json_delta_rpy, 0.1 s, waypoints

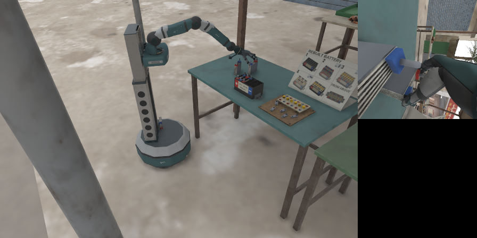R 853 31 933, 56 -49 -66, 66 75 1, 89, tips 14 -6 124, 20 101 125, 4 97 126. Base. Camera 293 -1965 1919, -4 79 -61, 100 -1 -9

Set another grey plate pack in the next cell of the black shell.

{"arm": {"position": {"x": -0.2, "y": 1.8, "z": -4.1}, "rotation": {"roll": -0.4, "pitch": 0.5, "yaw": 0.2}, "grip": 0.79, "thumb": {"thumb_x": 0.1, "thumb_y": 1.2, "thumb_z": 0.5}, "index": {"index_x": 0.5, "index_y": -1.1, "index_z": 0.5}, "middle": {"middle_x": 0.0, "middle_y": 0.5, "middle_z": -0.5}}}
